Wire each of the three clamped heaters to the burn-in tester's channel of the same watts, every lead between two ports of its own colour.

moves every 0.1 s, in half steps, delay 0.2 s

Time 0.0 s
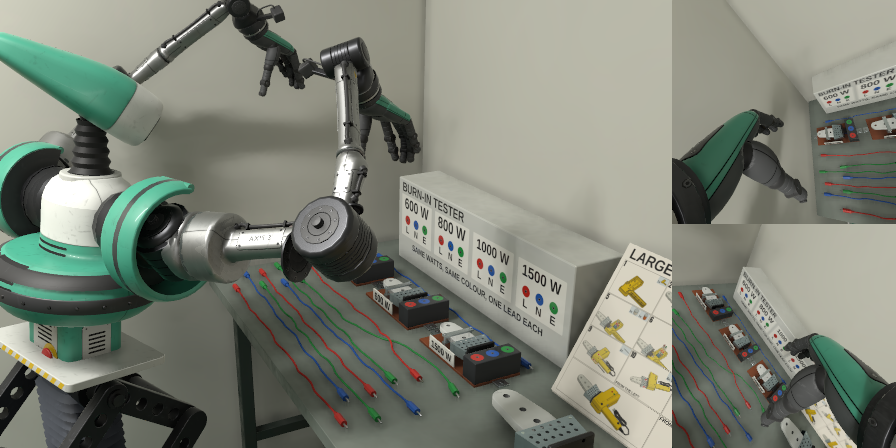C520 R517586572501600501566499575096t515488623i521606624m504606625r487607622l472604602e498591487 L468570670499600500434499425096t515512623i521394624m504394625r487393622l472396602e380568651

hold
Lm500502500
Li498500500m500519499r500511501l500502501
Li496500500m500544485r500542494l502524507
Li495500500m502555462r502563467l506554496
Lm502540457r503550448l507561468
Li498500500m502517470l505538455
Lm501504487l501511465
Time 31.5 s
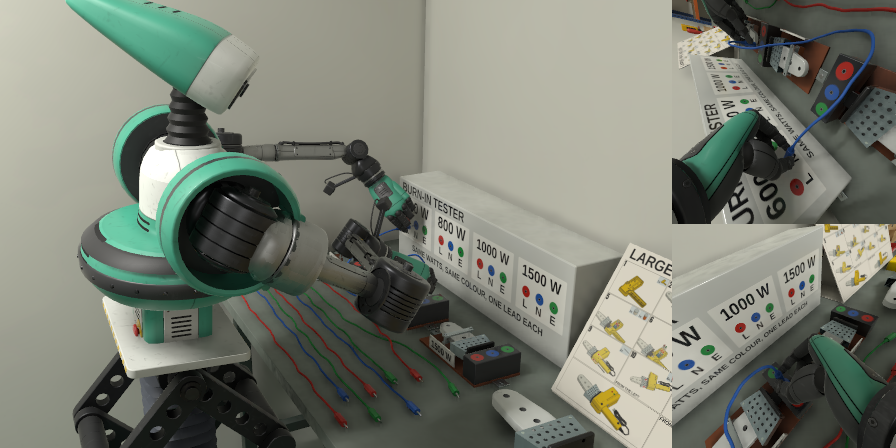C520 R543665614533568565582513445001t514535624i516559626m507544568r490541560l478540555e519625513 L538660684547577542465473589002t513467625i516444626m506456568r490459560l478460554e433603655

hold
L500500500
hold
hold
R500500500 L503498500
R500504500 L507498500
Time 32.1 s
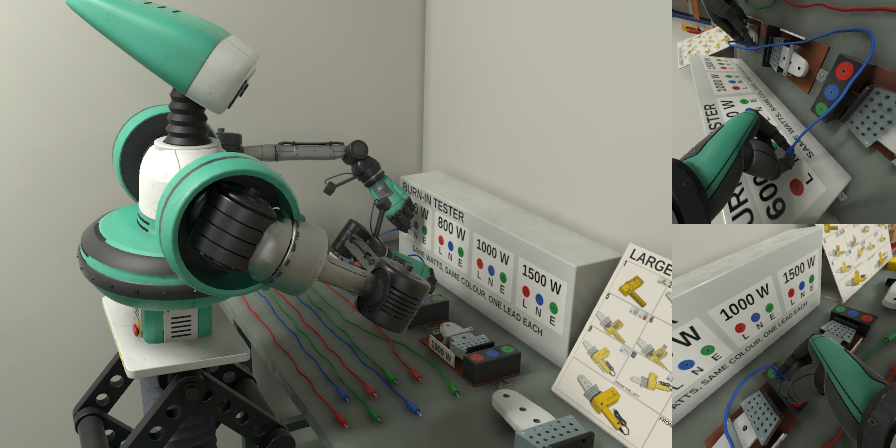C520 R543665614533568565582513445001t514535624i516559626m507544568r490541560l478540555e519625513 L538660684547577542465472589002t513467625i516444626m506456568r490459560l478460554e433603655

R499510502 L512498504
R497512500 L514498505
R497508500
Lt500493498r500500501
R500502500
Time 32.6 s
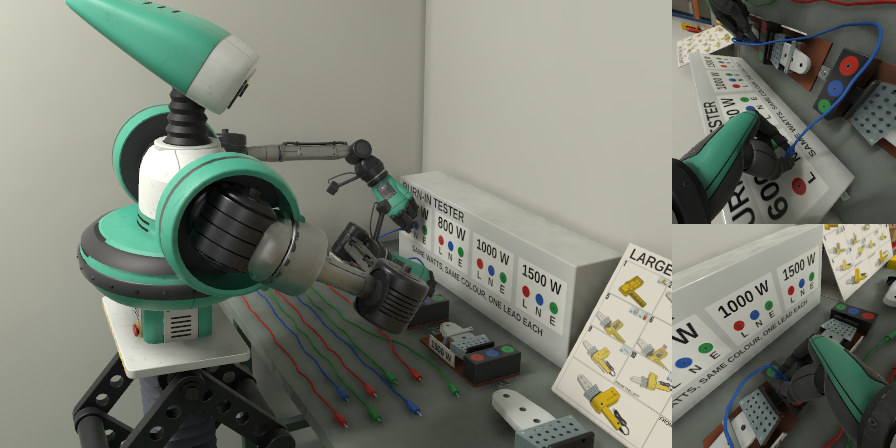C520 R543667614533568565582513445001t514535624i516559626m507544568r490541560l478540555e519625513 L540660684547578542465473590002t514467625i516444626m506456568r490459560l478460554e436603654

hold
L502500501
hold
R500502500498498499500t501510497i502491497m500500499 L503500502502500501500t500488497i502512496
R500506500498496496500t501511497i502490497m500500497r500501498l500501498 L505498506503502502500t500482494i503518493m500500498r500500499l501500499
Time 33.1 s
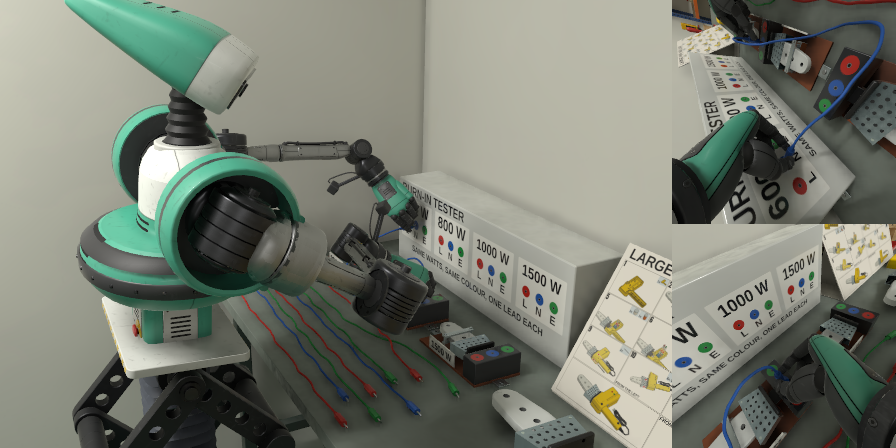C520 R543667614533568565582513445001t514535624i516558626m507544568r490541560l478540554e519626513 L540660684547577542465472589002t514467625i516444626m506456568r490459561l478460555e436603654

R500510500498496496500t501512496i502489496e492514494 L510498507503504502500t501477492i504523490m500500497r500499497l501499498
R500512500498496496500t501514495i501487495m500500497r500501497l501501498e489520495 L511498508503506502500t502476491i504524489
R500512500497496498500t501516494i502484494m500501498l500501498e491516496 L509500504503506502500i504523490m500500497r500499497l500499498
Rt501518493i502483493m500501498 L508500503
Rt501520492i503481493
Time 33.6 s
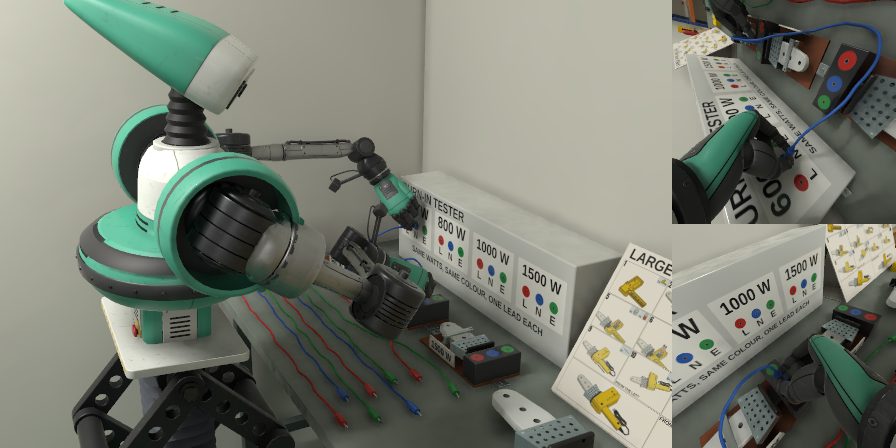C520 R543668614533568565584510447000t514536624i516557625m507544565r490542557l479541552e517627513 L541660685547577543468470590000t513466624i516445626m506456565r490458558l479459553e439603654

Rt502522491i504479491
Rr499501499
hold
Rt502521492
R502510501500500500500t502525490i504477490 Lt502474490i505526488m500499499l500500499
R503514502498494496500t504531485i506470485 L514502505503506502500t503467485i506533482
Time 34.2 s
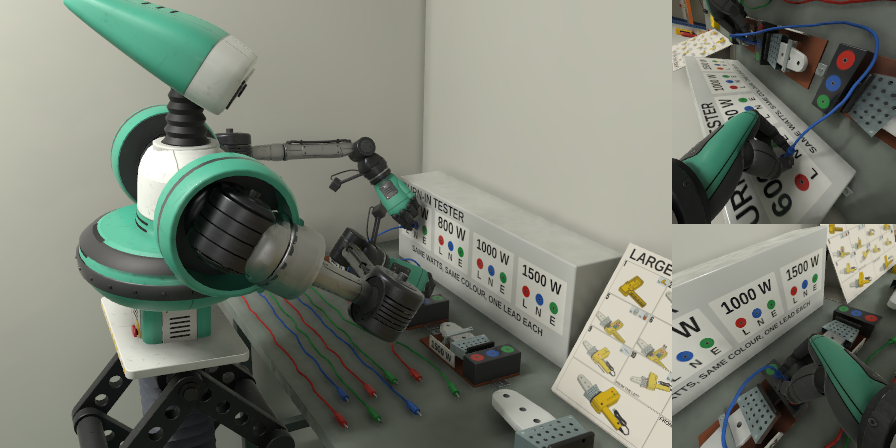C520 R543668614533568565585509448000t514536624i516557625m507545563r490543556l478542551e517628512 L541660685547577543469469590000t514466624i516445626m506456564r490457557l478459552e439603653

R506520502494490491500t504532484i505469484 L520504507508512506500t504466484i507533481r499499499
R507522500493488490500i505469484 L524502508510514507500
R506528499493490492500 L526502509508512506500i506534481
R504526501495494496500i505468483 L525504510t501467485
Rt502530485 Lt499472487i506531483
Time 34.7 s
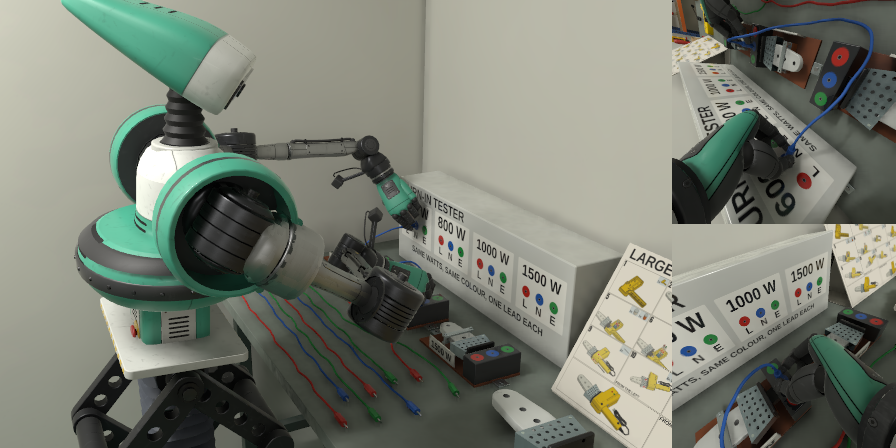C520 R543669614534567566588503452000t514537623i517558626m507545563r489543556l478542551e518628512 L542659686547577543475465590000t516465624i517445626m506455563r490457556l478459551e443603652

R507510510500498500500t505521490i504477487 Lt503479491i504523488
Rt507513495i503483491 Lt500505502i499498501m500502509r501503508l501502507
R501506513t506491505i498508503m499498510r501497509l501497507 Lt501498500i501504499m500502511r501503510l501502509
Rt505495505m499498511r501497510l501497509 Lm500501508r500502507l501501506
Li501506497m500500501r500500501l500500501
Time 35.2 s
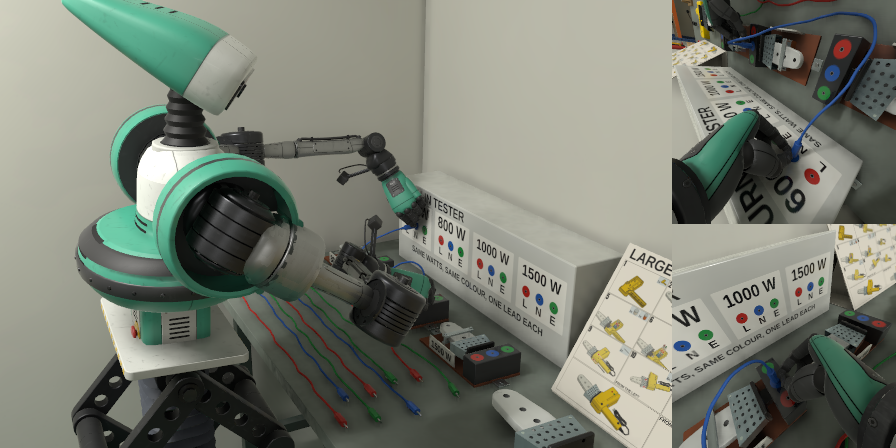C520 R544672612534568565589500454000t509547620i518549623m507545563r489543556l478542551e518629510 L545658686548576543478463590000t515458622i517449625m506456565r490458558l478459552e447602651

Rt506496504i500499500
R505506511501504506500t506493502i501495499 L504514508496494499500t500498500i500505498
R506504512508516516500t506489502i500499499 L501514506486482492500t500503500i500500499m500500501
R503502512512524521500t505484502i499504499 L498514506482474487500t500509501i499493500m500500502r500500502l500500502
R502500511508516516500t506483504i499507500 Lt500510501i498490500m500500503
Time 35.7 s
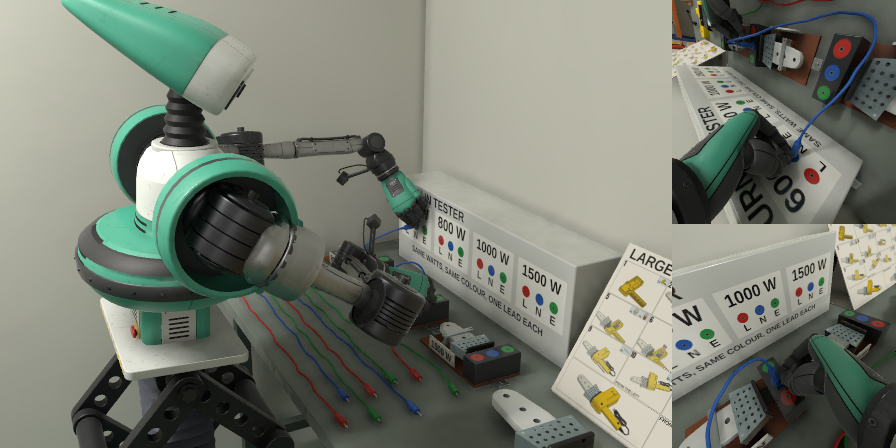C520 R543671612533568565589501454000t510549622i516557626m506543574r490540566l479539560e518629510 L545658686548576543477463590000t515458623i517447625m507457571r490460564l479461558e446602651

R501500513t507482504 L501510508494492498500t502510502i499490501
Rt508480505 Lt502508502i499495501
Rt507487502 L504506505t501503501l500501501
Rt501498500 Lt500499500
R502498501497500500500t498503500 L499506504502498497500
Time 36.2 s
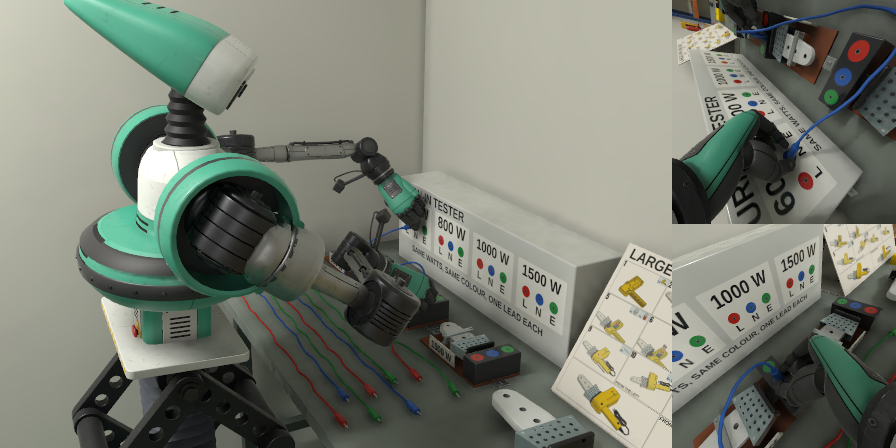C520 R543671614533568565583513445008t515530624i516562626m506543574r490540566l479539560e516630513 L544659686548577543465472589008t515470625i515437625m507457575r490460566l479461559e441604653

R500490503485500504500t497505500 L493508502507500483500
R501484506474498506500e502474528 L488510499511504471500l499500500e436508513
R501482506471498506500e501470536 L484508495515506466500
R502484504471498506500e498468536 L482506494517506463500
R500486503468498506500e499462539 L483506493517508463500
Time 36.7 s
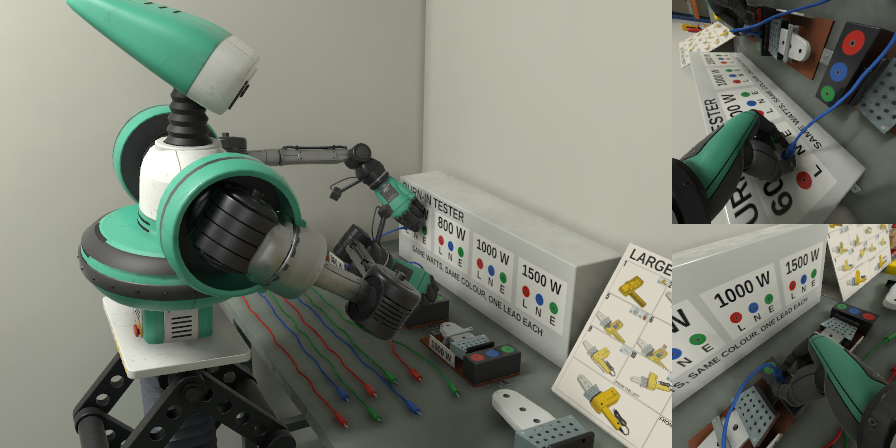C520 R544670614531575559583509444008t515530625i516562626m506543574r490540566l479539560e516628516 L544660686557568545463472589008t515470625i515437626m507457575r490460566l479462560e434605654

R500484503474498506500e501462536 L485504497514506468500
R500490503485500504500e502476521 L493504500509504481500
hold
L501500498500500500500
hold
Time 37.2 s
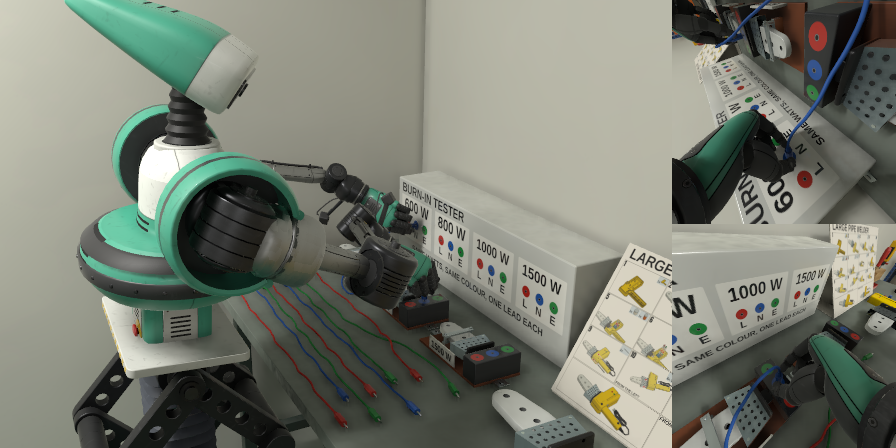C520 R543667614526587541583501445007t515530625i516562626m506543574r490540566l479539560e516619524 L541661685574545549459473587008t515470625i515437626m507457575r490460566l478462560e421609655

hold
R499500502t500506500i500495500 L496500499t500495500i501506500
R500500503 L496502499t500494500
Rt500507500i500494500 Li501507500
Rt500503499i500498499 Lt500498499i500503499
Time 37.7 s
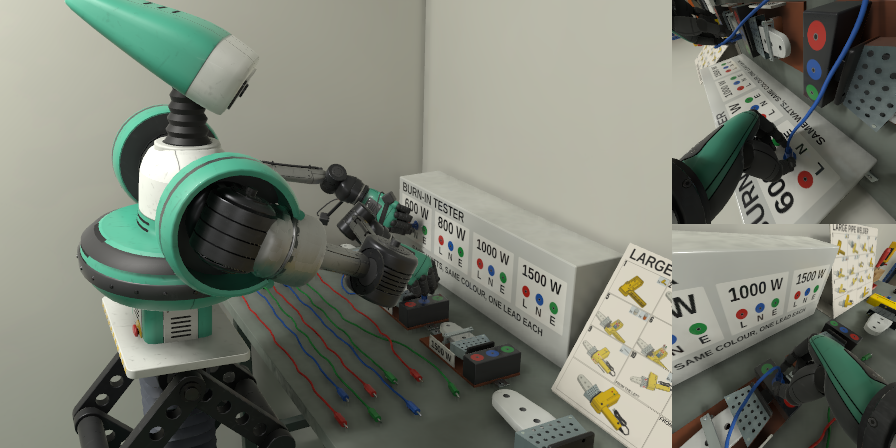C520 R543667614526588540583501444006t515531625i516562626m506543574r490540566l479539560e516619524 L541661685575544549459472587006t515469625i515438626m507457575r490460566l478462560e421609655

R500500500t502517494i503484494m500500499r500500499l500500498 Lt502484494i503517493m500500498r500500499l501499498
Rt504531485i506470485m500500497r500500497l501500497 Lt504470486i506530484m500500497r500500497
R499506502500496497500t506540478i508463477 L504496505503502502500t505461479i508537477m500500497l501499497
R497510500498494496500t506538479m500500497r500500497l501501497 L510494510508504506500m500500497r500500497
R498516499498492496500i508462477m500500497r500500497 L518492513509504504500m500500497r500500497l500500498
